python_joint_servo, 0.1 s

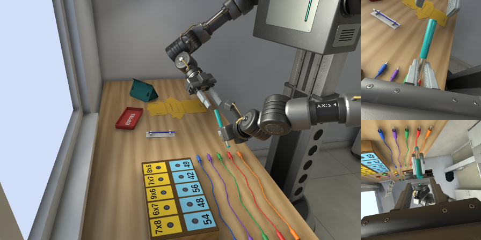R joints 43 27 -59 98 -54 3 43, 445 24 941, -9 88 -47, -100 -9 3, 40. L joints 49 40 -80 94 -42 13 -137, 436 94 853, -10 -80 -59, -99 3 13, 13. Torso joints 818. Base. Camera 935 707 1323, -41 -78 -48, -89 45 3
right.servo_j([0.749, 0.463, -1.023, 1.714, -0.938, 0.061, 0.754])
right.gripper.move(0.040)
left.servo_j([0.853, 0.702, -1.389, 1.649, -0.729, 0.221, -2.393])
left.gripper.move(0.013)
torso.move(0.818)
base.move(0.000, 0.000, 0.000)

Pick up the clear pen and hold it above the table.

right.servo_j([0.744, 0.456, -1.028, 1.704, -0.933, 0.058, 0.744])
left.servo_j([0.853, 0.701, -1.388, 1.650, -0.729, 0.220, -2.391])
left.gripper.move(0.000)
